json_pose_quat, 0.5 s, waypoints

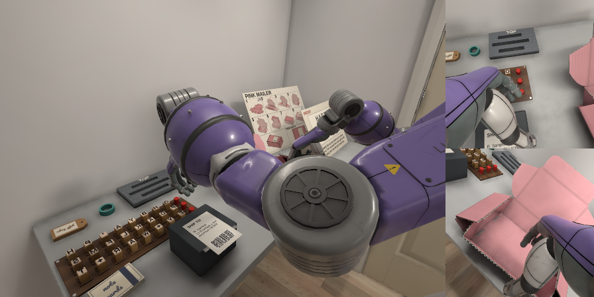R 421 -35 104, -18 2 -98, 95 27 -16, 47, tips 15 5 124, 15 89 125, 6 43 74, -10 40 66. L 545 280 144, -34 -44 -83, -88 -16 44, 70, tips 15 -4 124, 21 -89 125, 4 -90 125, -12 -90 122. Base. Camera 177 614 449, 62 -68 -39, -73 -68 1
{"right": {"position": [0.421, -0.035, 0.104], "rotation": [0.075, -0.602, -0.793, 0.046], "gripper": 0.047, "thumb": [0.015, 0.005, 0.124], "index": [0.015, 0.089, 0.125], "middle": [0.006, 0.043, 0.074], "ring": [-0.010, 0.040, 0.066]}, "left": {"position": [0.545, 0.280, 0.144], "rotation": [0.287, 0.762, -0.580, -0.002], "gripper": 0.070, "thumb": [0.015, -0.004, 0.124], "index": [0.021, -0.089, 0.125], "middle": [0.004, -0.090, 0.125], "ring": [-0.012, -0.090, 0.122]}, "base": [0.000, 0.000, 0.000]}

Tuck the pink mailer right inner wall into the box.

{"right": {"position": [0.431, -0.012, 0.034], "rotation": [0.131, -0.609, -0.774, 0.114], "middle": [0.006, 0.044, 0.074]}, "left": {"position": [0.540, 0.177, 0.124], "rotation": [0.416, 0.746, -0.520, 0.026], "thumb": [0.015, -0.005, 0.124]}}
